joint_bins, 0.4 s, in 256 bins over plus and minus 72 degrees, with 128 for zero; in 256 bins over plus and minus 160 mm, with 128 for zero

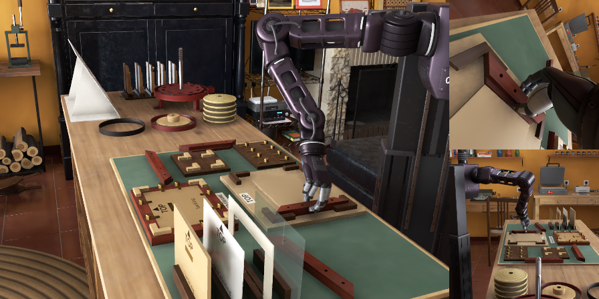R joints 72 96 -129 127 -3 -26 55, 282 -344 43, 7 -25 -96, 86 51 -7, 22, tips 13 20 105, 20 55 105, 6 55 105, -8 36 47, -18 35 43. Torso joints 771. Base. Camera 1336 -368 568, -92 -17 -35, -18 98 2

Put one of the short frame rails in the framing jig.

128 128 128 128 128 128 128 123 127 119 129 128 137 128 128 136 128 128 127 131 128 127 130 128 128 128 128
